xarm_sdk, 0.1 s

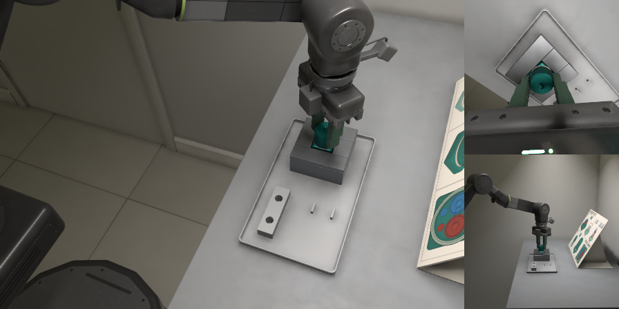R 424 -563 78, 0 0 -100, -65 -76 0, 36. Camera -68 -671 671, 53 32 -79, 40 -91 -10
arm.set_servo_cartesian([424.2, -563.0, 77.5, -180.0, 0.2, -40.5])
arm.set_gripper_position(276)

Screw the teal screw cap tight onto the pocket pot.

arm.set_servo_cartesian([423.5, -562.9, 77.4, -179.9, 0.2, -40.6])
arm.set_gripper_position(353)
